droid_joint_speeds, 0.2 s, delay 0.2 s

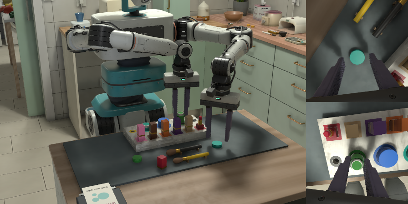R joints 104 -1 -104 92 -75 76 -75, 374 72 75, 0 0 -100, -27 -96 0, 30. L joints 92 24 -97 74 94 -84 4, 550 135 51, 0 -1 -100, -71 -70 1, 56. Torso joints 305. Base. Camera 1631 -549 698, -86 35 -38, 38 93 -1

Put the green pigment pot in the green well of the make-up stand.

[-0.07, -0.02, -0.06, 0.00, -0.07, -0.07, 0.02, 0.83, -0.07, -0.02, -0.02, -0.03, -0.05, 0.06, -0.01, 0.56, 0.000, 0.000, 0.000, 0.00]
